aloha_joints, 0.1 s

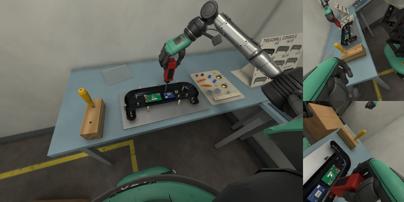R joints 66 53 -45 90 101 -85 -66, 521 -225 217, 17 0 -99, -5 100 -1, 35, tips 19 22 124, 20 72 126, 3 71 125, -13 67 121, -28 68 109. L joints 43 108 -45 98 141 -78 -87, 342 460 222, -1 0 -100, -26 97 0, 16, tips 17 -25 107, 17 -68 108, 6 -43 74, -10 -41 66, -21 -39 59. Torso joints 274. Base. Head -15 47. Camera 117 -20 515, 59 -18 -79, -25 -97 2
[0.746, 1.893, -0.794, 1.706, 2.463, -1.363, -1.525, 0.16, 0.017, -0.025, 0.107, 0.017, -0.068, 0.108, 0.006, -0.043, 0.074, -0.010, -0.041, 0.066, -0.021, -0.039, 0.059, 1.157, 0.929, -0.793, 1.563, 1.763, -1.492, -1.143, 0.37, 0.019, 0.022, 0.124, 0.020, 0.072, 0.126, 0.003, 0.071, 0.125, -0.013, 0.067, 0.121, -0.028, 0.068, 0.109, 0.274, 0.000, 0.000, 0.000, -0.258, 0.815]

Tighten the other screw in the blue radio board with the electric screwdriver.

[0.747, 1.895, -0.796, 1.706, 2.465, -1.363, -1.527, 0.16, 0.017, -0.025, 0.107, 0.017, -0.068, 0.108, 0.006, -0.043, 0.074, -0.010, -0.041, 0.066, -0.021, -0.039, 0.059, 1.145, 0.928, -0.795, 1.563, 1.759, -1.483, -1.153, 0.21, 0.021, 0.063, 0.107, 0.020, 0.047, 0.117, 0.004, 0.059, 0.121, -0.012, 0.064, 0.120, -0.028, 0.068, 0.109, 0.274, 0.000, 0.000, 0.000, -0.258, 0.815]
